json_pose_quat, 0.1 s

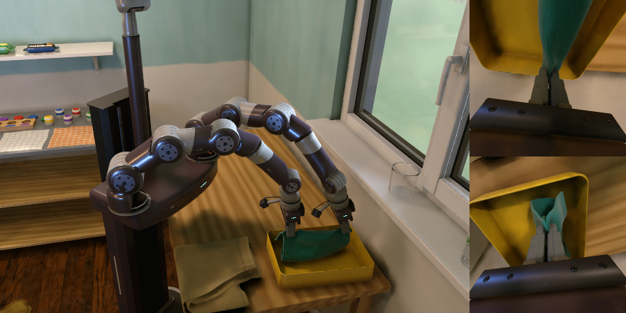R 453 169 131, 3 11 -99, -64 76 7, 8. L 604 300 127, 21 26 -94, -66 75 6, 7. Base. Camera 916 -908 1074, -47 73 -49, 84 55 1
{"right": {"position": [0.453, 0.169, 0.131], "rotation": [0.032, -0.341, 0.938, 0.049], "gripper": 0.008}, "left": {"position": [0.604, 0.300, 0.127], "rotation": [0.146, -0.347, 0.923, 0.085], "gripper": 0.007}, "base": [0.000, 0.000, 0.000]}

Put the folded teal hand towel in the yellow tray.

{"right": {"position": [0.461, 0.159, 0.118], "rotation": [0.027, -0.341, 0.938, 0.052], "gripper": 0.004}, "left": {"position": [0.613, 0.291, 0.115], "rotation": [0.147, -0.345, 0.923, 0.091], "gripper": 0.005}, "base": [0.000, 0.000, -0.001]}
